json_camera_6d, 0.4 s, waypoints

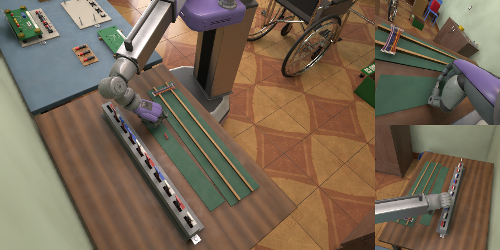R -127 -11 965, -3 58 82, 100 0 3, 4, tips 18 30 104, 18 65 105, 7 33 77, -8 29 70, -17 31 62. Base. Camera 1593, 7 -58 -81
{"arm": {"position": [-0.127, -0.011, 0.965], "rotation": [-0.015, -0.816, 0.577, 0.999, 0.004, 0.032], "gripper": 0.004, "thumb": [0.018, 0.030, 0.104], "index": [0.018, 0.065, 0.105], "middle": [0.007, 0.033, 0.077], "ring": [-0.008, 0.029, 0.070], "little": [-0.017, 0.031, 0.062]}, "base": [0.000, 0.000, 0.000]}

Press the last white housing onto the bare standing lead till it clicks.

{"arm": {"position": [-0.126, -0.013, 0.963], "rotation": [-0.015, -0.816, 0.577, 0.999, 0.004, 0.032], "gripper": 0.000, "thumb": [0.018, 0.036, 0.101], "index": [0.019, 0.057, 0.101], "middle": [0.007, 0.033, 0.073], "ring": [-0.008, 0.029, 0.066], "little": [-0.016, 0.031, 0.060]}, "base": [0.000, 0.000, 0.000]}
